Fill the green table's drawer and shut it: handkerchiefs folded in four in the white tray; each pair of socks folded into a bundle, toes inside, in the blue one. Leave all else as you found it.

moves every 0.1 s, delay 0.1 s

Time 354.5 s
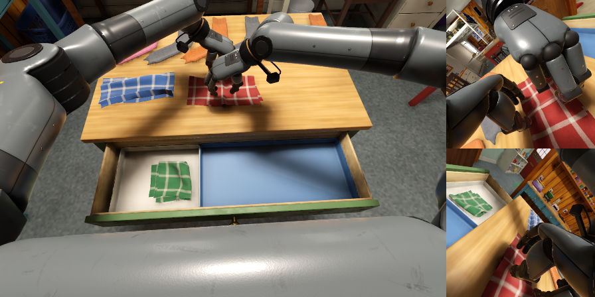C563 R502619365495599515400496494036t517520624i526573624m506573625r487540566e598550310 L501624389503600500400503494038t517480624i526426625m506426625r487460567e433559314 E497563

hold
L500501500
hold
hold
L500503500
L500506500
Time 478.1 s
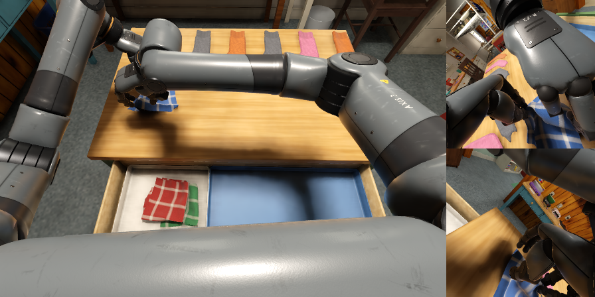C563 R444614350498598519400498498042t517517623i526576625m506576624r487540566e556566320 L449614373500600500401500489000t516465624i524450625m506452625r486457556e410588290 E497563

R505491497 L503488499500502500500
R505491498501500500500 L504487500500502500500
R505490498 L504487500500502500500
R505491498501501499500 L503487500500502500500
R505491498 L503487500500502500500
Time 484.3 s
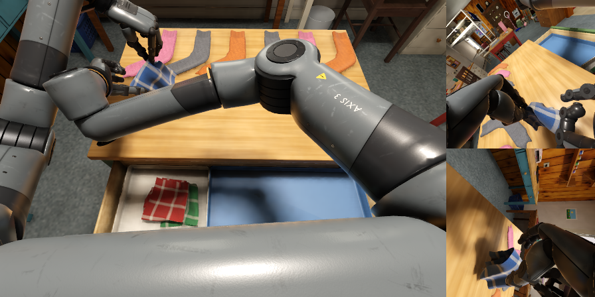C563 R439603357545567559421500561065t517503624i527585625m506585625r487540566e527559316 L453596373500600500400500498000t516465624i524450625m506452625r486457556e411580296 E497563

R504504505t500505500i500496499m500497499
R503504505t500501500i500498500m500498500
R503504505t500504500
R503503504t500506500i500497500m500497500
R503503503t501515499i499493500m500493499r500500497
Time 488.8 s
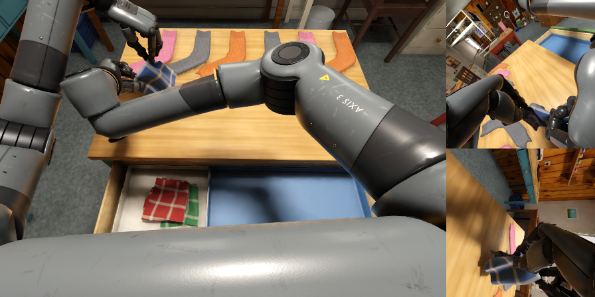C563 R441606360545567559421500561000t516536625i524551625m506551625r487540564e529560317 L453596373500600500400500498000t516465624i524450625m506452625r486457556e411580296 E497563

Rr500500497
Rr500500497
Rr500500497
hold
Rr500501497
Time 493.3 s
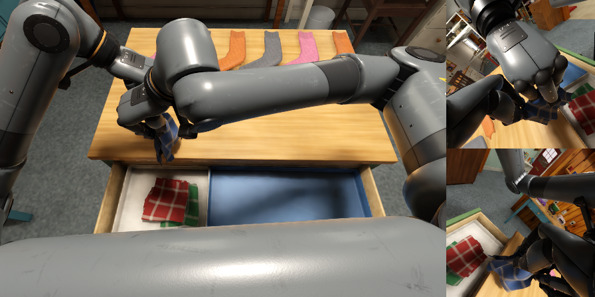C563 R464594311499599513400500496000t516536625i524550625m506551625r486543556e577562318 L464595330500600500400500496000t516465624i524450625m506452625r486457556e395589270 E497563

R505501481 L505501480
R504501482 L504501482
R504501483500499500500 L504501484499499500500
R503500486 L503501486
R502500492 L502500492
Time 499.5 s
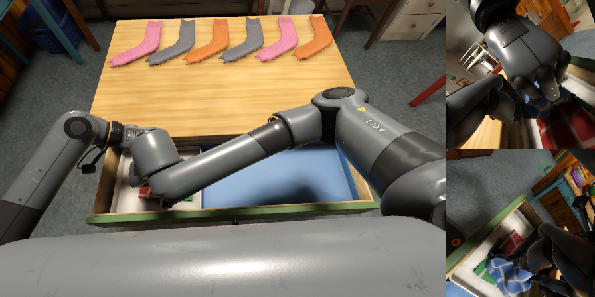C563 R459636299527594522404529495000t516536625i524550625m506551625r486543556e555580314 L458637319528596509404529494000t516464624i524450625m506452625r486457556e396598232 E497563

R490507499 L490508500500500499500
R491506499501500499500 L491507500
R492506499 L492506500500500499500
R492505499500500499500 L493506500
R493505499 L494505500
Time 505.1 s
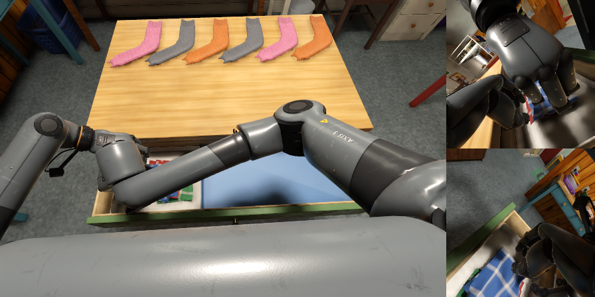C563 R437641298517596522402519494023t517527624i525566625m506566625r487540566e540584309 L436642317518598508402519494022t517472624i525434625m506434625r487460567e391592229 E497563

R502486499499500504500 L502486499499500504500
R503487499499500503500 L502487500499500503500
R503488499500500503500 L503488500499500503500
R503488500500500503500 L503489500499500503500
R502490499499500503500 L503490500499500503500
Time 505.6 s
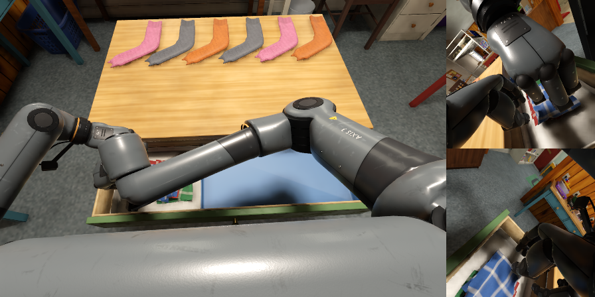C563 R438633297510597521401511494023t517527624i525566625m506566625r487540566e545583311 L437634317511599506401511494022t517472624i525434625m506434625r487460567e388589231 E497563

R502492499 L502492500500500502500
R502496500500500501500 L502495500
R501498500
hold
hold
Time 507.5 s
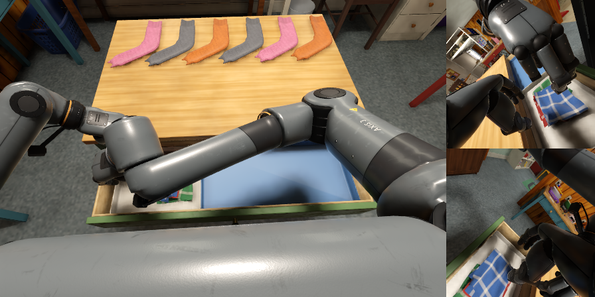C563 R446618296507598520401508494061t517508624i527586625m506586625r487540566e553580314 L438623320509599506401509494041t517482624i526424625m506424625r487460567e386587235 E497563

R528487505501502500500 L501485510
R532490508502502500500e532492502 L500488512500499501500
R536491511502502500500 L500491514500498501500
R540491515502502500500 L503493516500497501500
R542492517502502500500 L505493518500497501500
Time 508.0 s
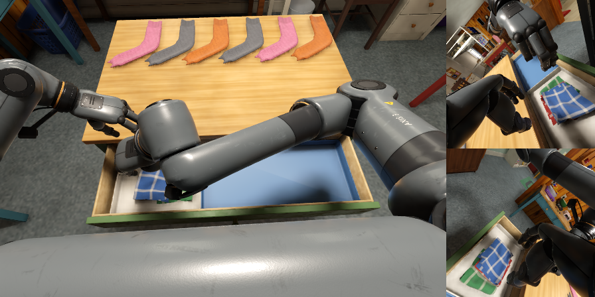C563 R464610300506597522400507497066t517505624i527588625m506588625r487540566e574575314 L438616327508600506401508492042t517482624i526424625m506424625r487460567e385586244 E497563

R533495514 L505495515
R522497510501501500500 L504496511500498500500
R516498507e517509488 L502498509
R515498507501501500500e508547468 L502498508501499500500
R516499508e493577446 L504497508501499500500
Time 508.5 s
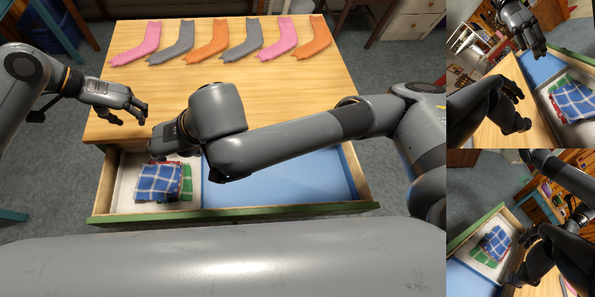C563 R479607306506597524400506499066t517505624i527588625m506588625r487540566e587581305 L440613334507600506401507489042t517482624i526424625m506424625r487460567e386586251 E497563

R522499511501501500500e478585427 L506497511501498500500
R528500515501502500500e466574418 L508497516500497501500
R532501518501503499500e458555422 L509496519500497501500
R535501522502503499500e465532441 L511496523501497501500
R536501526503503500500e483514466 L514496526501496500500
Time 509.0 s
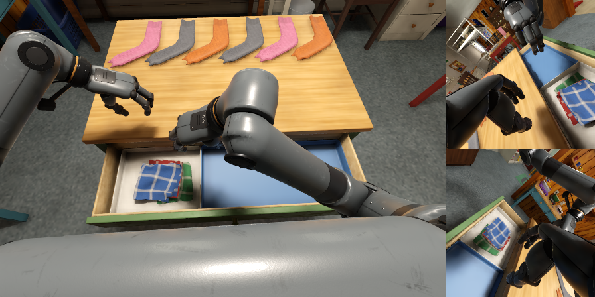C563 R490606313504597525400504502066t517506624i527588625m506588625r487540566e575612273 L443612341505600507401506485042t517482624i526424625m506424625r487460567e387586257 E497563

R535501531503503500500e499504487 L517496528501496500500
R534501536502503500500e506500500 L518497527501496501500
R533501540503503501500e507497506 L519498525501496501500
R531501543503503501500e507496510 L518498522501496501500
R529501545503503501500e505494515 L518499519501496501500
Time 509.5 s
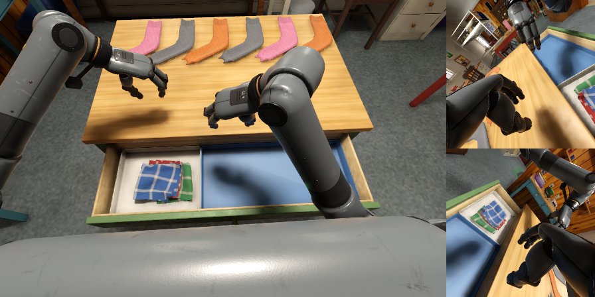C563 R509606333504595529400502507066t517506624i527588625m506588625r487540566e573614266 L453610357503600508403505478042t517482624i526424625m506424625r487460567e394586273 E497563

R527501547503503501500e504493518 L518499518
R524502548503503501500 L518500518501498500500
R520501547503503501500 L519500517
R516501546503503501500 L520501516500498500500
R512502544503503501500 L520501515
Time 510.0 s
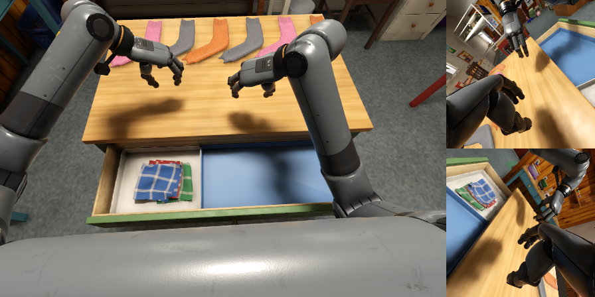C563 R521607356504594533401500512066t517506624i527588625m506588625r487540566e575611275 L462610365502600509404504474042t517482624i526424625m506424625r487460567e399586281 E497563

R509503542502503501500 L521501515501499500500
R507503541502503501500e494490521 L521502514501499500500
R506503540503503501500e493490520 L521502513501498500500
R505504540503502501500e494489520 L521502512
R503505538503502501500 L520502511500499500500
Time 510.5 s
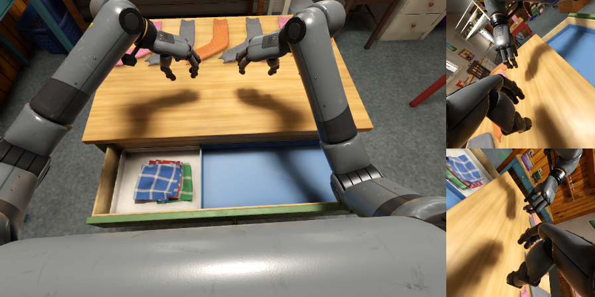C563 R526608379504593536401498517066t517506624i527588625m506588625r487540566e573605287 L473611373501600509404504471042t517482624i526424625m506424625r487460567e407586289 E497563

R502506537503502501500 L520503510500499501500
R501506536502502501500 L520503509501499500500
R500506534502502501500 L519503508501498500500
R498505532502502501500 L518503507
R497505529502502500500 L516503507
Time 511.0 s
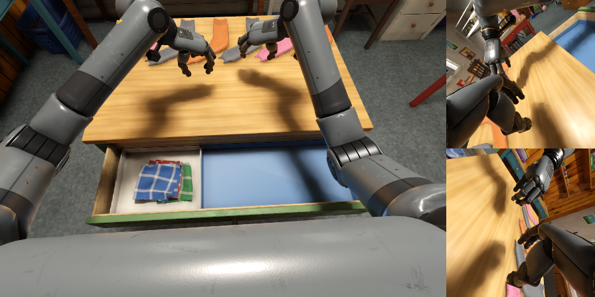C563 R528612401503592539402495520066t517506624i527588625m506588625r487540566e569596300 L485613379500600509405503469042t517482624i526424625m506424625r487460567e416585296 E497563

R497505527502502500500 L515502506
R496505524502501501500 L514502505500499500500
R497503515 L509502503
R498501505
L500500499
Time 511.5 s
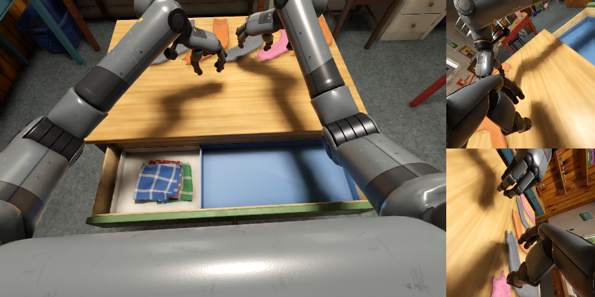C563 R527613413503591541403493522066t517506624i527588625m506588625r487540566e566590306 L491614381500600509405503468042t517482624i526424625m506424625r487460567e421584299 E497563

hold
hold
hold
hold
R499500500 L499500500
hold
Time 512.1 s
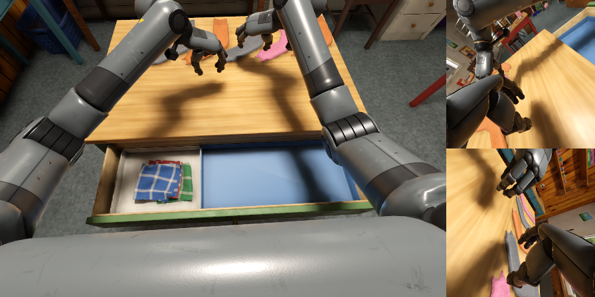C563 R526613413503591541403493522066t517506624i527588625m506588625r487540566e566590306 L491614381500600509405503468042t517482624i526424625m506424625r487460567e421584299 E497563

hold
hold
B503500499
B513500492
B528500481
L501502503500500500500 B540499472
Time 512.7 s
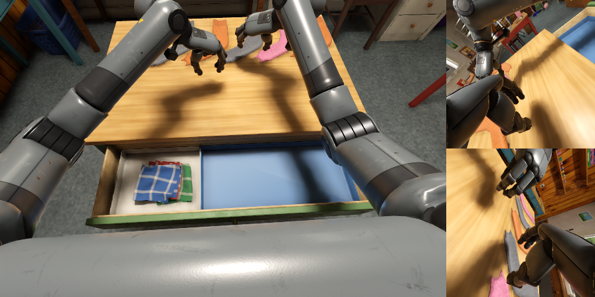C563 R526613413503591541403493522066t517506624i527588625m506588625r487540566e566590308 L491614382500600509405503468042t517482624i526424625m506424625r487460567e421585300 E497563

R502505505 B546499468
R502503502500501500500 B544499470
L501499499 B535499477
B520500488
R499496497 L499497496 B507500503
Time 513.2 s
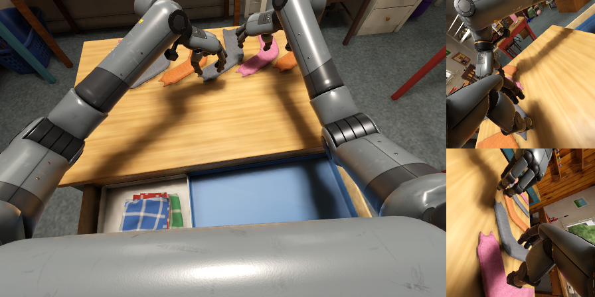C563 R526614413503591541403493523066t517506624i527588625m506588625r487540566e566590305 L491615381500600509405503468042t517482624i526424625m506424625r487460567e421584298 E497563

B505500518
B511500533
R497501502 L498501502 B517501548
R497505504499499499500 L498504504 B522501561
L497502502 B525502568
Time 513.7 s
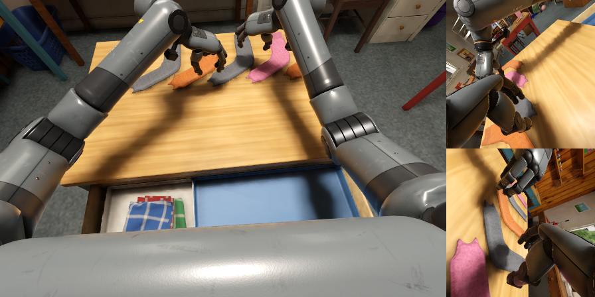C563 R526614413503591541403493523066t517506624i527588625m506588625r487540566e563590309 L491614382500600510405503468042t517482624i526424625m506424625r487460567e418585298 E497563

R498498499 B526502571
B526502571
B524502566
B521501557
B517501544
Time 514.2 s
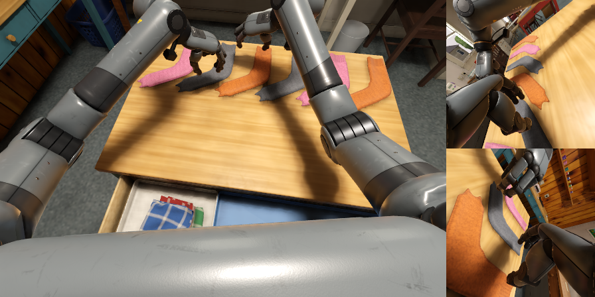C563 R525614413504591541403494522066t517506624i527588625m506588625r487540566e564590308 L491615381500600509405503468042t517482624i526424625m506424625r487460567e419585297 E497563

R502498498 L502498498 B512501529
B506500514
R504499499 L503499499
hold
hold
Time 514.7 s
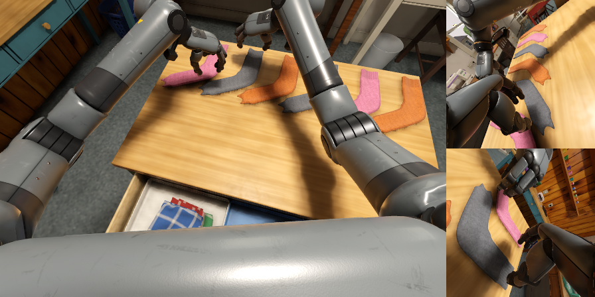C563 R526614413504591541403494522066t517506624i527588625m506588625r487540566e566590306 L491615381500600509405503468042t517482624i526424625m506424625r487460567e421585298 E497563

L499500500
hold
hold
hold
hold
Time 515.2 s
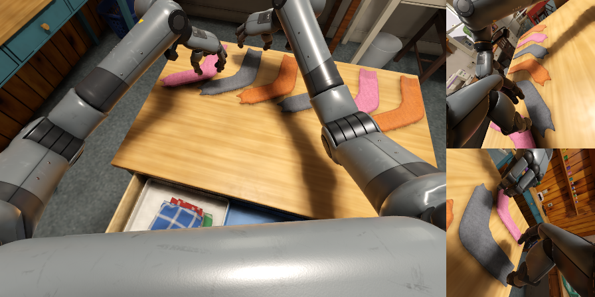C563 R526614413504591541403494522066t517506624i527588625m506588625r487540566e566590306 L491614382500600509405503468042t517482624i526424625m506424625r487460567e421585299 E497563

E497488
E491466
E486446
E486443
E490460
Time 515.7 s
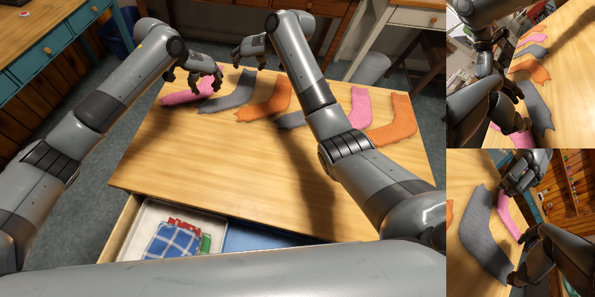C555 R520615411502591541402494518066t517506624i527588625m506588625r487540566e563592306 L486616378500600509407503465042t517482624i526424625m506424625r487460567e418586293 E495555

hold
hold
hold
hold
hold
hold
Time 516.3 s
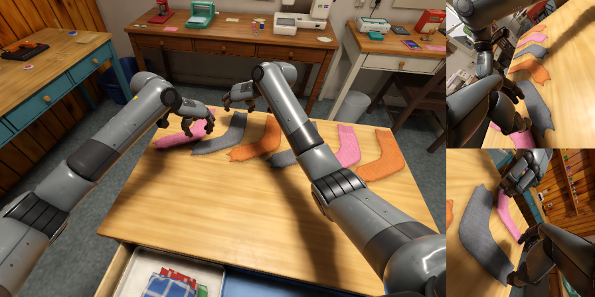C549 R515617410501591541401494516066t517506624i527588625m506588625r487540566e561593306 L482618376500600509408503462042t517482624i526424625m506424625r487460567e417588289 E493549

R500503500 L501502500
R500506500 L501505500
R500508500 L502508500
R499509501 L502509501
R499511501 L502510501
R499511500 L502511501
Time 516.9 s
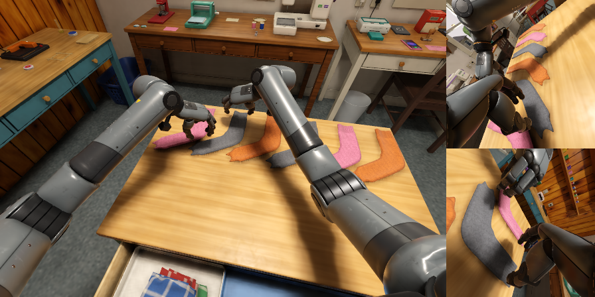C549 R515621410501591541401494516066t517506624i527588625m506588625r487540566e561594306 L483621377499600509408503462042t517482624i526424625m506424625r487460567e418589289 E493549

R500512500 L502511500
R500512500 L502511500
R499513500 L501512500
R499513500 L501513500
R499512500500501500500 L500512500
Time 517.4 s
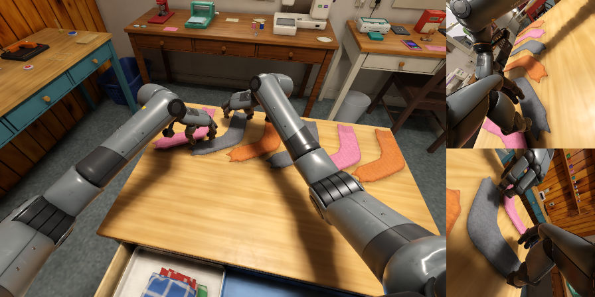C549 R515627411501591541401494516066t517506624i527588625m506588625r487540566e560595305 L484628377499600509407503462042t517482624i526424625m506424625r487460567e419591288 E493549

R500512500 L500511500
R500511499 L500510500
R500509500 L500509500
R500509500 L500508500
R501511500 L500507501
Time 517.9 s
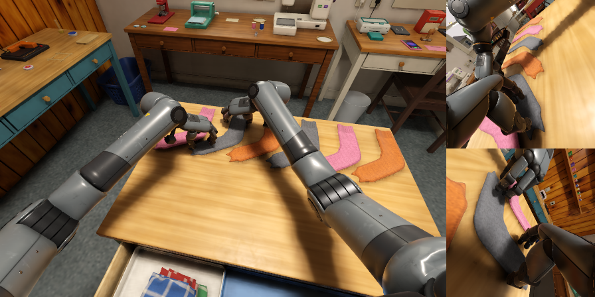C548 R514632411502591542402494517067t516505624i527588625m506588625r487540566e560596305 L484633377499600510407503462042t517482624i526424625m506424625r487460567e420593287 E493549

L501505502
R502511501t502502500
hold
Rt503502500
Rt503503501
hold
Rt504503501 L500502503
Rt504503501 L500503504
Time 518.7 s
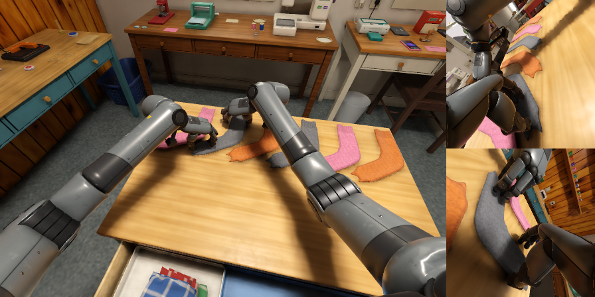C548 R514632411502591542402494517067t515504623i527588625m506588625r487540566e560596305 L484634377499600510407503462042t517482624i526424625m506424625r487460567e420593288 E493549

hold
Rt505504501
Rt505504500
Rt503503500i500499500m500499500
R502509501t502507500i500497500m500496499r500500499 L500502502
R502505501t502512500i500494500m500494499r500500497 L500504502
R501502501t502509500 L500506502
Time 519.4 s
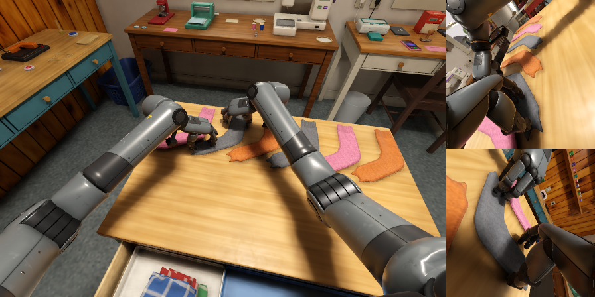C548 R514632411502591542402495517065t515505623i527588625m506586624r487540566e560596305 L484635378499600510407503462042t517482624i526424625m506424625r487460567e421593288 E493549

Rt502506500m500498500r500500497
Rt501503500i500496500m500498500r500500497
R500502501
Rt501500500m500499501r500501499
Rr500500501
Rm500499500r500500503 Lt499499500
Rt501504500i500497500m500497500 L500504501t499495500i500504500m500505500
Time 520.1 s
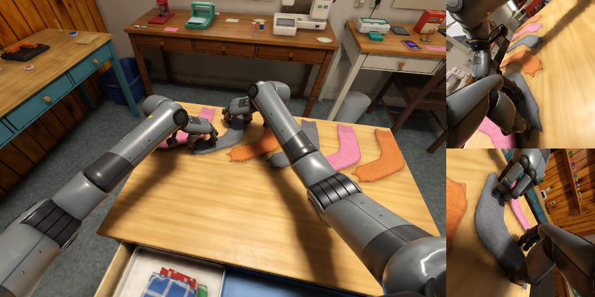C548 R514632411502591541402494517053t516511623i527581625m506581625r487541562e560596305 L484635378499600510407503462042t517483624i526424625m506424625r487460567e421593288 E493549

Rt501513500i499493500m500493499r500500501 L503504502
R501502500t502521497i499489499m500490498r500501498 L505504502t500495500i500505500m500505500
Rt502524495i499487498m500488497r500500497 L505504502t501495500i500505500m500505500
R502502501t502520495i499487498m500488498r500500497 L504504502t501495500i500504500m500505500
Rt501513497i499489498m500490499r500500497 L504504502t501495500i500504500m500505500
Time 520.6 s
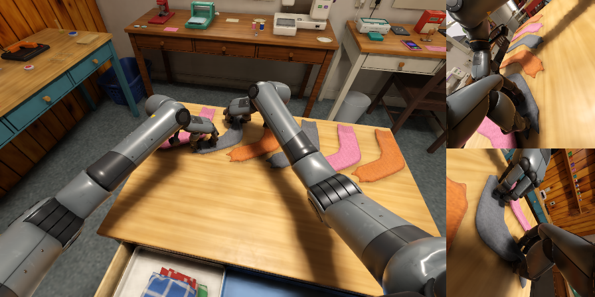C549 R514632411501591541402494517020t518533620i526569623m506569622r487541561e560596305 L486635378499600510407503462033t516480624i526430624m506431625r487460567e422592288 E493549

Rt501508498i499491498m500492499 L504504502t501494500i500504500m500505500
Rt500506499i499493499m500494499r500501497 L504504501t501494500i500504500m500505500
Ri500494499m500495499 L504504501t501494500i500504500m500505500
Rt499498502i500498501m500499501r500501498 L503504501t501493500i500504501m500505500
Rt499495503i500499501m500501502 L502504501t501493500i500504501m500505500
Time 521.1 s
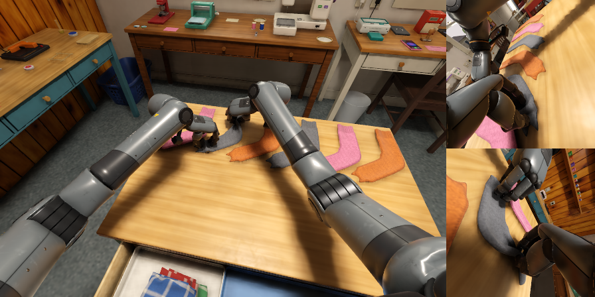C549 R515632411501591541402494517001t518542619i525560623m506558621r487542557e560596305 L488635379499600510407503462020t516475624i525437624m506439625r487460567e423592289 E493549

Rt500497502i500498501m500500502r500501499 L502505501t501493499i500504500m500505500
Rt500501501i500497500m500498501 Lt501493500i499506500m500505500
R499502501t501505499i500496499m500496499 Lt500494500i499506500m500506500
Rt501508497i499494498m500495498 Lt500495500i499506500m500506500
Rt501510496i499493498m500494498 L498505500t500494499i499507499m500506499
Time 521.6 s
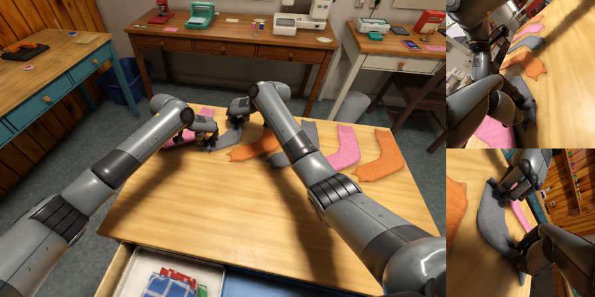C549 R514632411501591541402494517000t518540621i525558623m506556622r486543556e560596305 L488635379500600510407504462002t517465624i524445625m506447625r487460567e424592290 E493549

Rt501511496i499492498 Lt500494500i499507499m500505500
Rt501513495i499491497m500494498 Lt500493500
Rt502514495i499490497 Lt501495499i500504499m500503499
Rt502515494m500494497 Lt502484494i499510496m500509495r500500498
Ri499489496m500494497 Lt503476490i499515494m500513492r500500497
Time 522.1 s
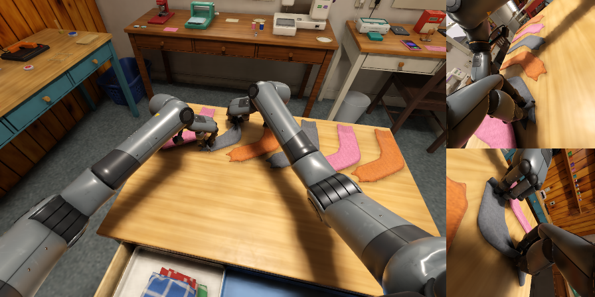C548 R514632411501591541402494517000t518541621i524557624m506554622r486543556e560596305 L488635379500600510407503462000t516464625i524448625m506449626r487460566e424592290 E493549

Rt502515494i499489496m500493497 Lt504471488i499517493m500515492
Lr500500497
Lr500500497
Rt502516493
Lr500500497
hold
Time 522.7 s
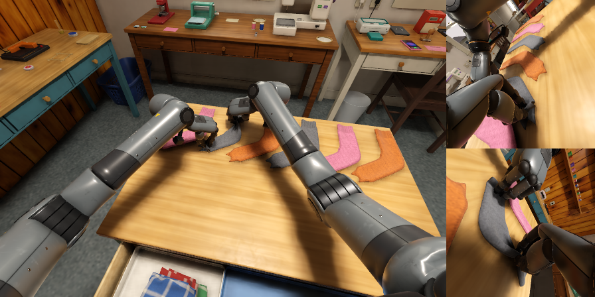C548 R514632411501591541402494517000t518541621i524557624m506553622r486543556e560596305 L488635379500600510407503462000t516464625i524449625m506451626r487460561e424592290 E493549

Lr500499497
hold
Lr500499498
Lr500499498
hold
Lr500499499
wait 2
R500499501 L498501500
R500496501 L498498500
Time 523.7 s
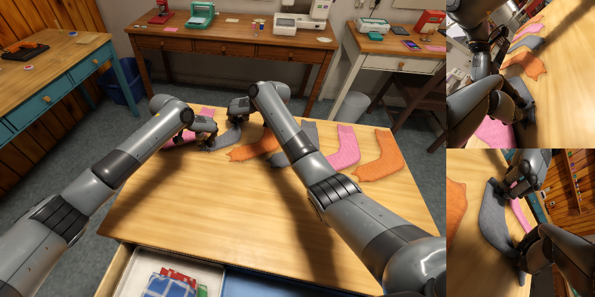C549 R514632411501591541402494517000t518541621i524557624m506553622r486543556e560596305 L488635379499600510407503462000t516464625i524449625m506451626r486457556e424592290 E493549

R500492501t501513495i499490497m500495498 L499494500
R500489500t501506498i499493498m500498499 L500490500
R500488500t500504499i500495499m500499500 L500487499
R501489500 L501487500
R501488500i500494498 L501487500t503474490i499513494m500512493
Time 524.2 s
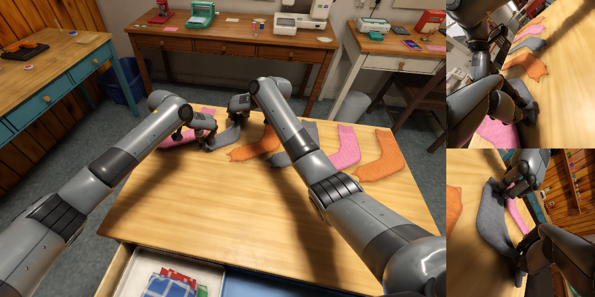C549 R514627411501591541402494517000t517540622i524557625m506553623r486543556e560595305 L488631379499600510407503462000t516464625i524449625m506451626r486457556e423591290 E493549

R500488500t500506498m500498499 L501487500t502481494i499510496m500508495
R500488500 L500487499t502484495i499509497m500507496
R500488500 L500487499
R500488500 L500488500
R500490500 L500489500
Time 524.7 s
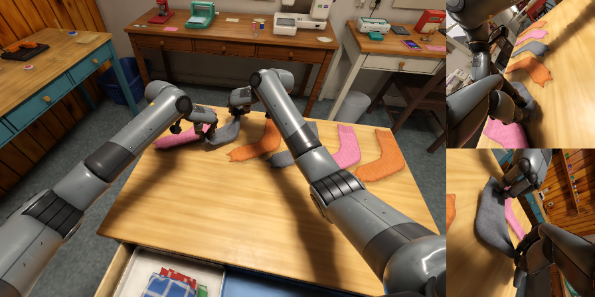C549 R515621411501591541402494517000t517540622i524557624m506553623r486543556e561594306 L488624379499600510407503462000t516464625i524448625m506450626r486457556e422589291 E493549

R500492500 L499490500
R500493500 L499492500
R500495500 L500496500
hold
hold
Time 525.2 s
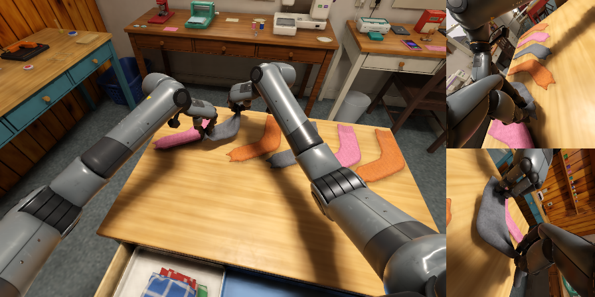C549 R515617411502591541402494517000t517540622i524557624m506553623r486543556e561593307 L488620379500600510408503462000t516464625i524448625m506450626r486457556e422588292 E493549

hold
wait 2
L500499498
L500499497
hold
hold
